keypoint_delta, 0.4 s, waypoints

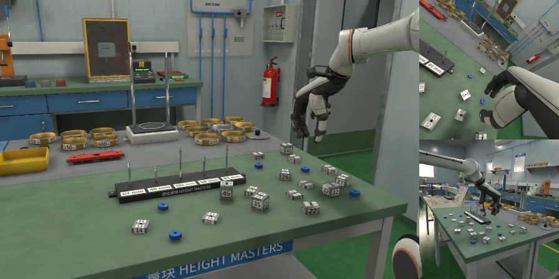R 304 287 1011, 6 100 1, -35 1 94, 46, tips 21 33 176, 34 100 178, 9 101 177, -14 57 93, -30 56 84. Base. Camera 1219, 0 29 96, 100 -1 0

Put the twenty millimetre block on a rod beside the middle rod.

R557519550505501499504500508t500497500i500501500m500501500r500500500l500500500
